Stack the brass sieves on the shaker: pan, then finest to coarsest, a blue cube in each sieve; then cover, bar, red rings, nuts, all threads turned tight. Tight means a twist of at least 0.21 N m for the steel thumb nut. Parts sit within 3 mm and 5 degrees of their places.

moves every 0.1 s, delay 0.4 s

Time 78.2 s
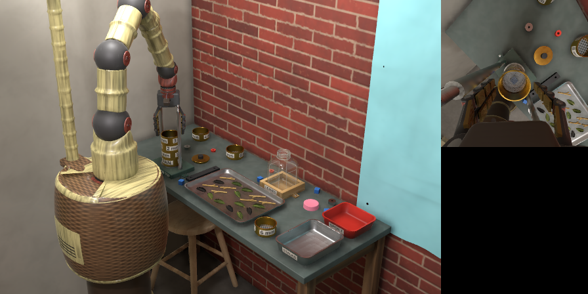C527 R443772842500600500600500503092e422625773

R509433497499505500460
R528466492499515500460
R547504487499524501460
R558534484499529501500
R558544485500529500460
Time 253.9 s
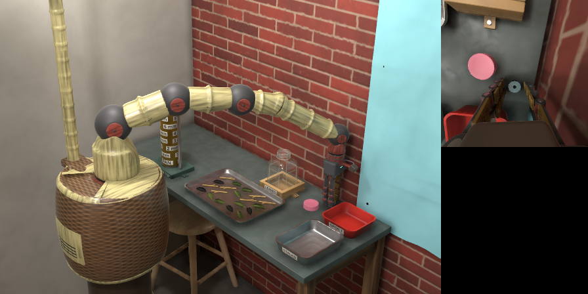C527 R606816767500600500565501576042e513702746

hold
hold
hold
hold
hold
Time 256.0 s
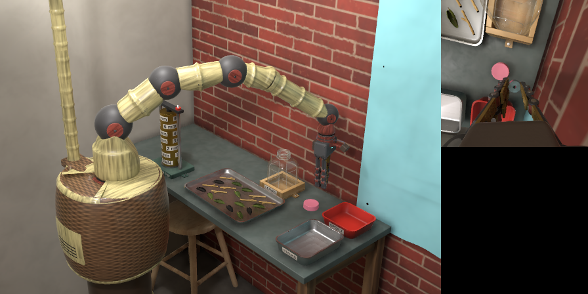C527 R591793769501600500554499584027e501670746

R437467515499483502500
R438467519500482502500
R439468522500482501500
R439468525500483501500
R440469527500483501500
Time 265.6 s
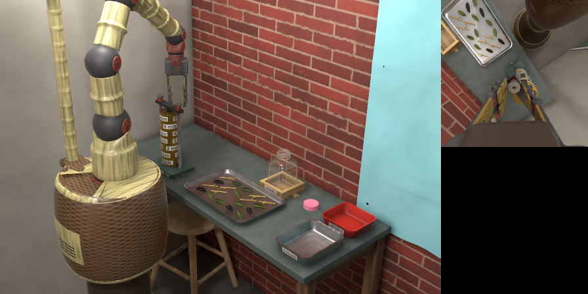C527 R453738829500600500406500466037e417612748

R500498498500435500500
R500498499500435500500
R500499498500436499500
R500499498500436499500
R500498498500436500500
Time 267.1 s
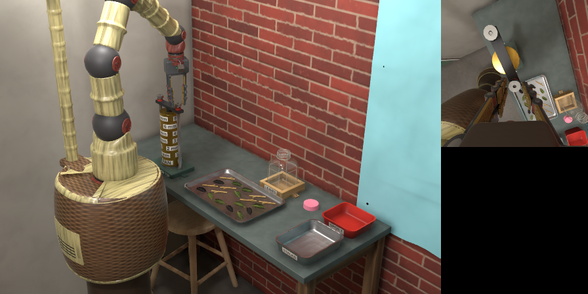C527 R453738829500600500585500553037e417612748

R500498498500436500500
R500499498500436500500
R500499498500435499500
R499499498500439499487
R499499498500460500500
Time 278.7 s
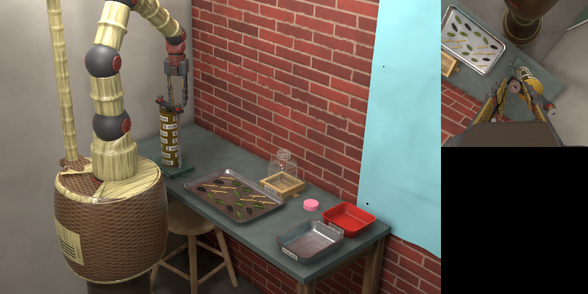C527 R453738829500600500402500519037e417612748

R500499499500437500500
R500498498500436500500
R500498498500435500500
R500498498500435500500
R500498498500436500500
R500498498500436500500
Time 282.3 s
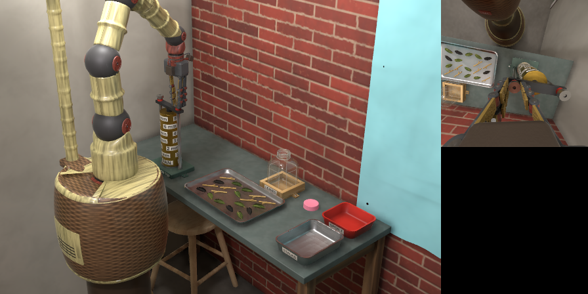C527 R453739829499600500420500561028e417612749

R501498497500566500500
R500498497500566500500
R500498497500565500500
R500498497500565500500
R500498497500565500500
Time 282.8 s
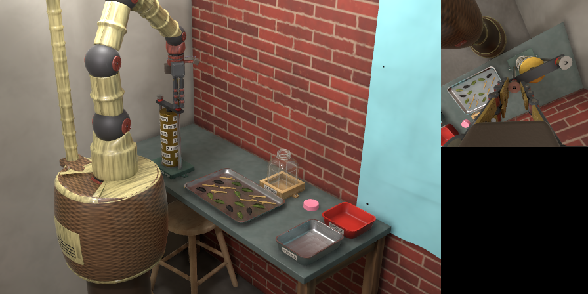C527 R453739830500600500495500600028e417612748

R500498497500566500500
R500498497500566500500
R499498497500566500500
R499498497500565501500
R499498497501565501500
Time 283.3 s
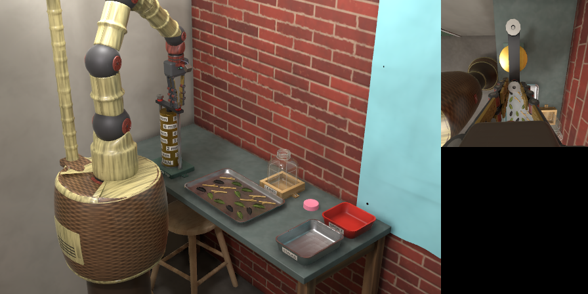C527 R453739830500600500582500558027e417612748

R499497497501565501500
R499497498500566500500
R499497498500566501500
R500497498500565501500
R500497498501564501500
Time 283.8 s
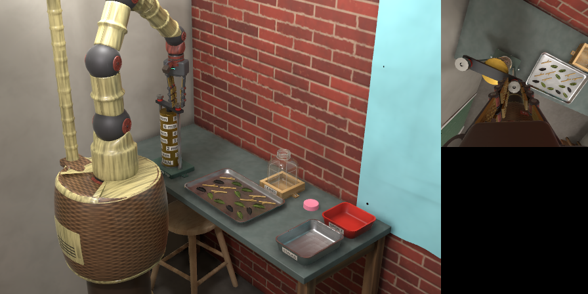C527 R453739830500600500581500442027e417612748

R500497498501565500500
R500497498501565500500
R500497498500565500500
R500497498500565500500
R500497498500565500510
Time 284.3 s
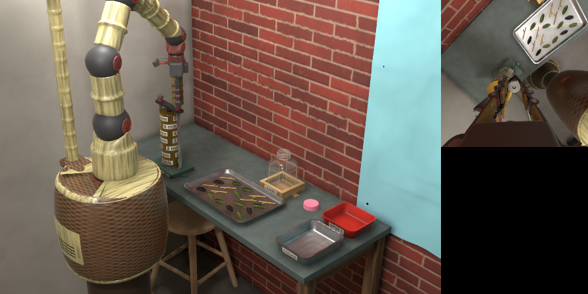C527 R453739830500600499483499402027e417612749

R500497498501564500500
R500497498501560500500
R500497497500540500500
hold
R500499500500503500500
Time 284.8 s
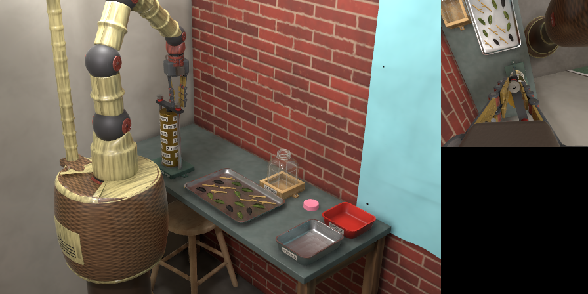C527 R453739830499600500404499473027e417612749

hold
hold
hold
hold
R500499498500477500500
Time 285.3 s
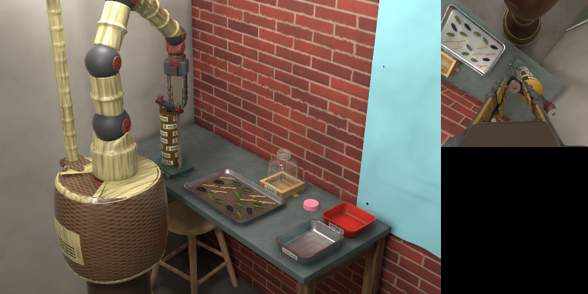C527 R453739830500600500402500520037e417612749

R500499498500454500500
R500499498500442500500
R500498498500442499500
R500498498500441499500
R500498499500441500500
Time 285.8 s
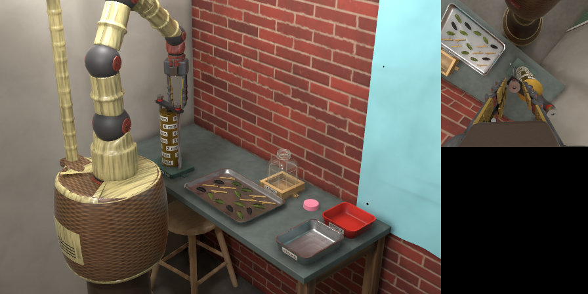C527 R453739829500600500401500510037e417612748

R500498499499441500500
R500498499500441500500
R500499498500441500500
R500499498500441500500
R500498498500441499500
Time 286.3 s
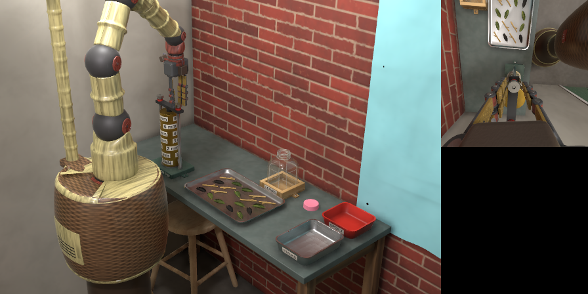C527 R453739829500600500439500421037e417612749

R500498498500441499500
R500498498500441500500
R500499498499441500500
R500498499500441500500
R500499499500441500500
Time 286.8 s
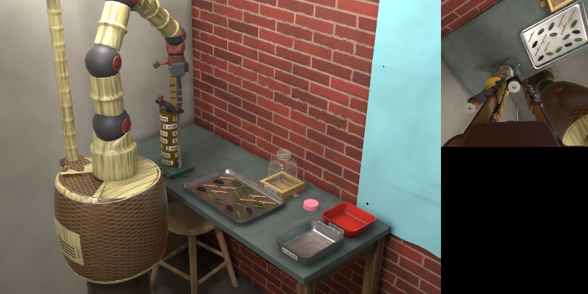C527 R453739829500600500545500411037e417612748

R500498499500441500500
R500498498500441499500
R500498498500441499500
R500499498500441500500
R500499499500441500500
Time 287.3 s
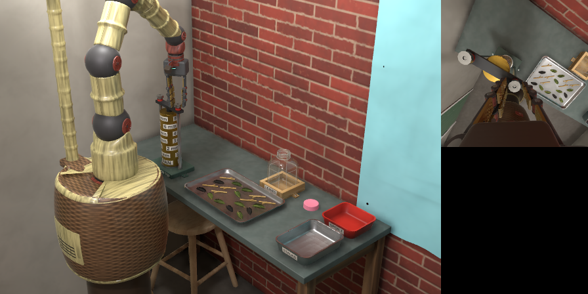C527 R453739829500600500600500492037e417612749

R500499499500445500485
R500499498500464500500
R500499498500485500500
hold
hold
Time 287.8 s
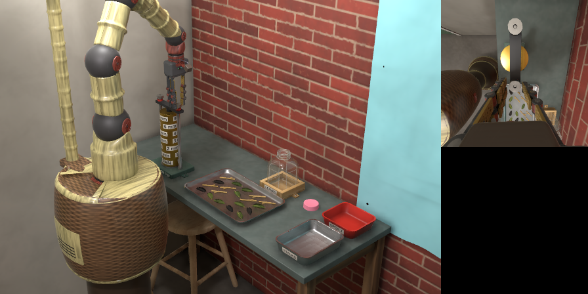C527 R453739830500600500559500581037e417612749

hold
hold
hold
R499498497500504500493
R499498497500523500504
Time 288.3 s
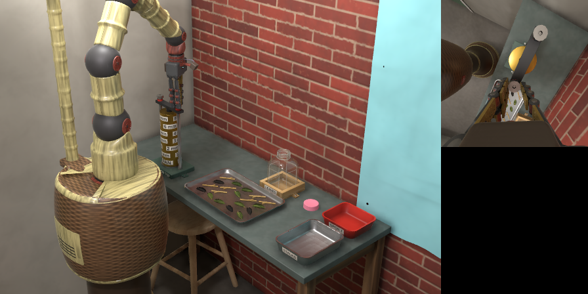C527 R454739830500600500539500592028e418612749

R499498497500544500500
R499498497500557500500
R499498497500560500500
R499498498500561500500
R499498498501561500500
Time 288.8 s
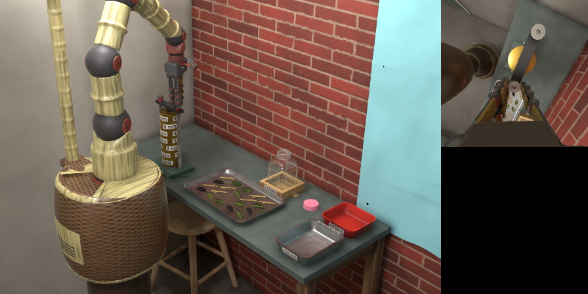C527 R453739830500600500556500583027e417612748

R499498498501561500500
R499498498501561501500
R499498498500560501500
R500498498500560501500
R500498498501561501500
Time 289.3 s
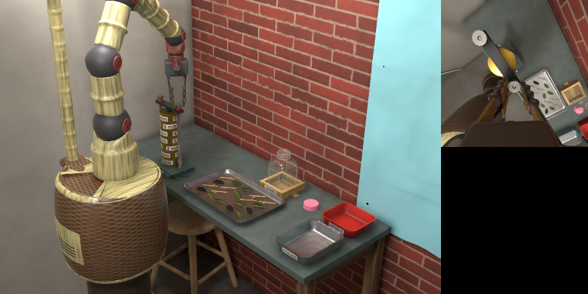C527 R453739830501600500600499505027e417612749

R500498498501561500500
R500498498501560500500
R500498498501556500500
R500498498500537500500
hold
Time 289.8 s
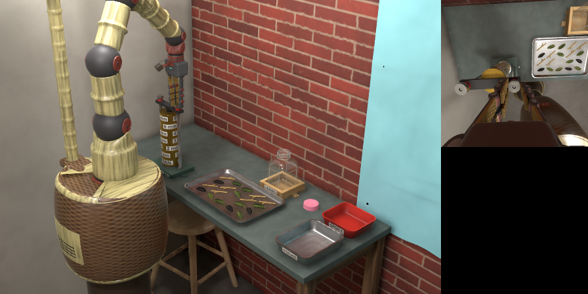C527 R453739829500600500546500411027e417612749

R500498498500503500500
hold
hold
R500498498500516500500
R500498498501530500500
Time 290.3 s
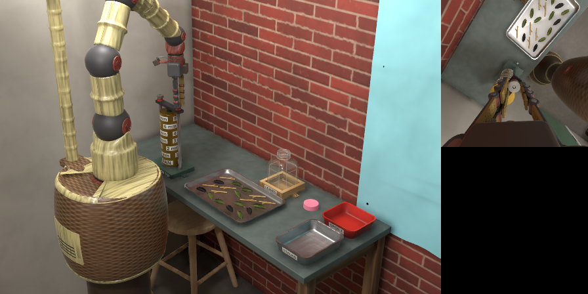C527 R453739830500600499484499401027e417612749

R500498498501526500500
hold
hold
hold
R501498498500512500500
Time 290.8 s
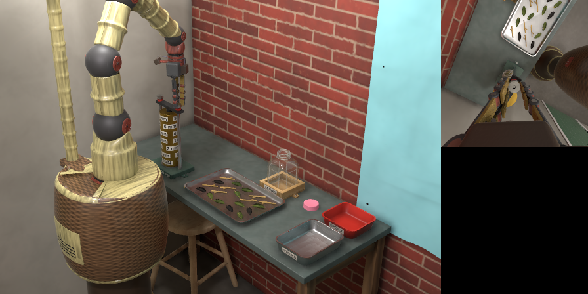C527 R453739830500600500460500409028e417612748

R501498498500523500500
R501498498500530500500
R501498497500531500500
R501498497500531500500
R501498496500531500500
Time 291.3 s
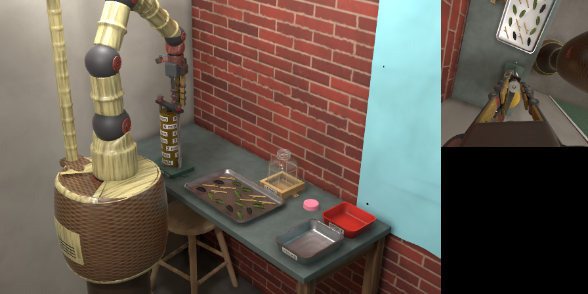C527 R453739830500600500447500415027e417612749

R501498496500531500500
R500498496499531500500
R500498499499531500500
R500498499500531500500
R501498498500531500500
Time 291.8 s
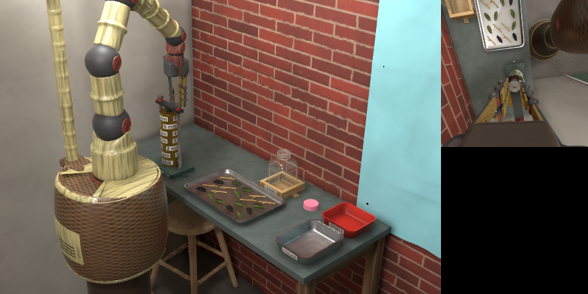C527 R453739830500600501412500452028e417612748

R501498497500529500500
R500499497500519500500
R500499496
hold
R500499496499501500500
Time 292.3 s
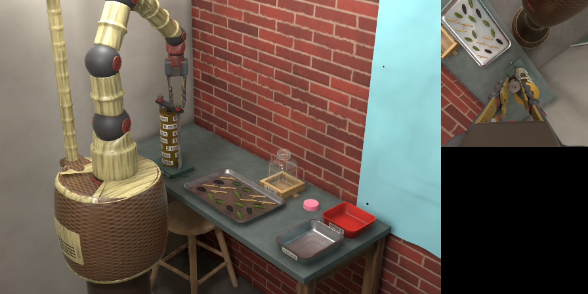C527 R453739830499600500400499503028e418612749

hold
hold
R500498498500500500500
hold
hold
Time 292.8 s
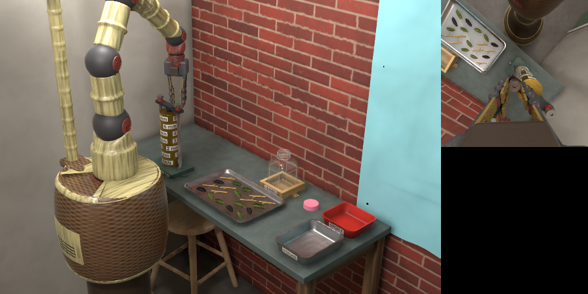C527 R453739830500600501401499515027e417612748

hold
R500498499
hold
hold
hold
R500498499500500500513
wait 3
R500499498
hold
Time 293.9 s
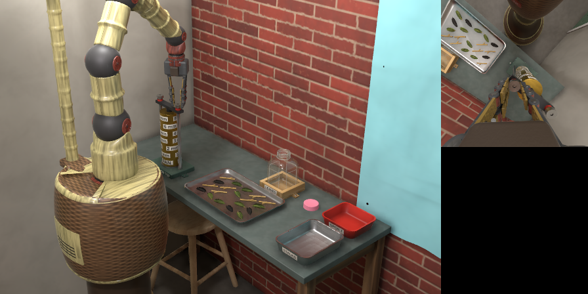C527 R453739830500600501401499515027e418612749

hold
hold
R499488497499500500500
R499478495499499500530
R496468493500492500500
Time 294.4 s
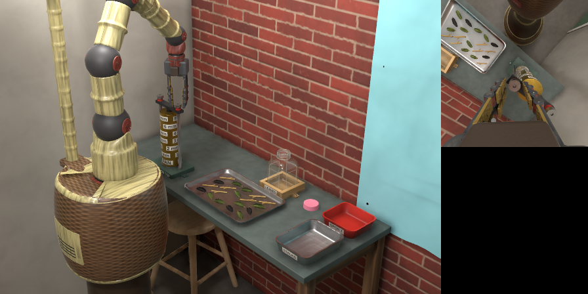C527 R453739830500600501401499515040e418612749

R492466490500484500500
R487467488500474499500
R484472486500468499500
R483476486500466500500
R485479486499469500500
R489485489499476500500
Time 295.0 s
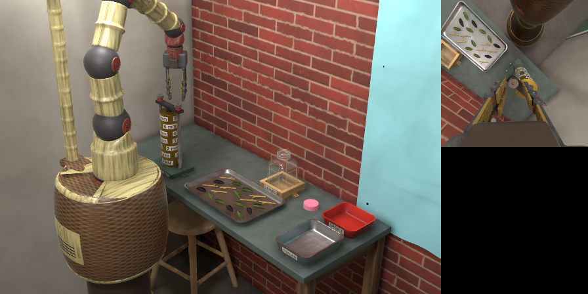C527 R451727828500600500400500500040e413609740

R493489493500484500500
R497494496500492501500
hold
R500499498
hold
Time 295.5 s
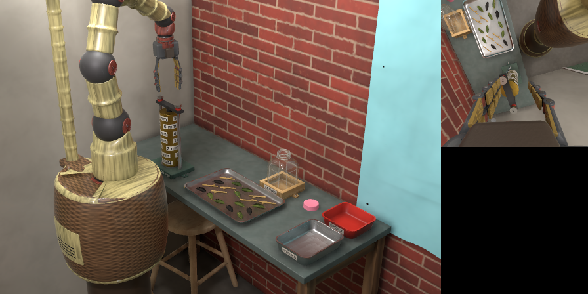C527 R444717822501600500413501451070e409607731

hold
hold
hold
hold
hold
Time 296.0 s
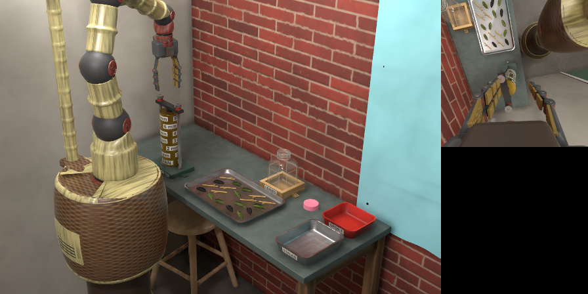C527 R444717822500600500415500448070e409607731

hold
hold
hold
hold
hold
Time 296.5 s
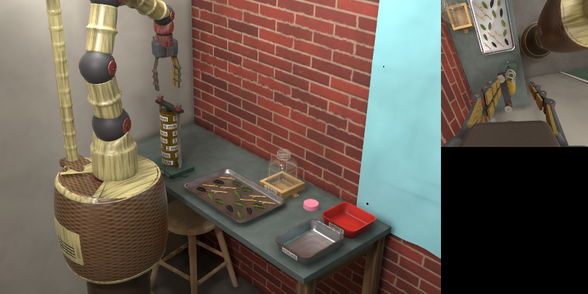C527 R444716821500600500415500448070e409607731

hold
hold
hold
hold
hold
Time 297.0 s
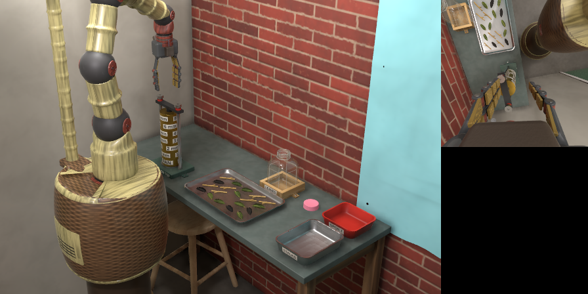C527 R444716821500600500415500448070e409607731

done
